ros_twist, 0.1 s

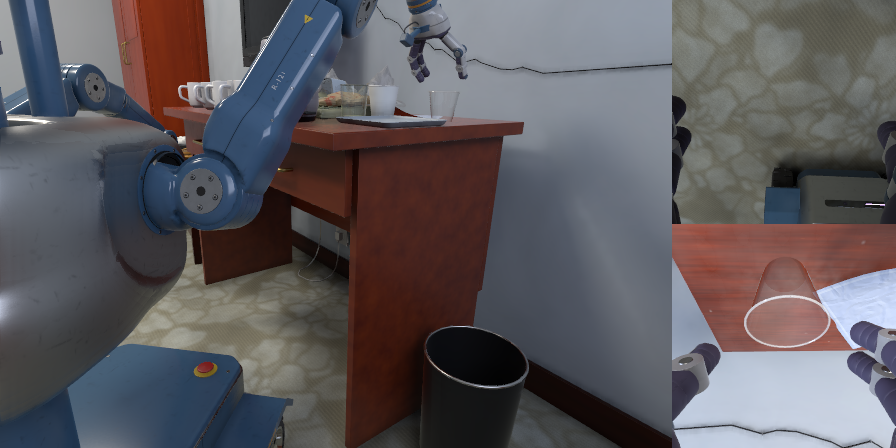R 577 -548 868, 42 -35 -84, 65 76 0, 90, tips 0 -54 146, 12 53 146, -12 53 146. L 659 225 445, 0 0 -100, 0 -100 0, 126, tips 0 75 145, 12 -74 147, -12 -74 147. Camera -422 -472 825, 94 15 -32, 17 -99 1

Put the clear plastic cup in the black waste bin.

right_twist: {linear: {x: 0.005, y: 0.004, z: 0.002}, angular: {x: 0.00, y: 0.00, z: 0.00}}
right_gripper: {position: 0.090}
right_thumb: {thumb_x: 0.000, thumb_y: 0.000, thumb_z: 0.000}
right_index: {index_x: 0.000, index_y: 0.000, index_z: 0.000}
right_middle: {middle_x: 0.000, middle_y: 0.000, middle_z: 0.000}
left_twist: {linear: {x: 0.000, y: 0.000, z: 0.000}, angular: {x: 0.00, y: 0.00, z: 0.00}}
left_gripper: {position: 0.126}
left_thumb: {thumb_x: 0.000, thumb_y: 0.000, thumb_z: 0.000}
left_index: {index_x: 0.000, index_y: 0.000, index_z: 0.000}
left_middle: {middle_x: 0.000, middle_y: 0.000, middle_z: 0.000}
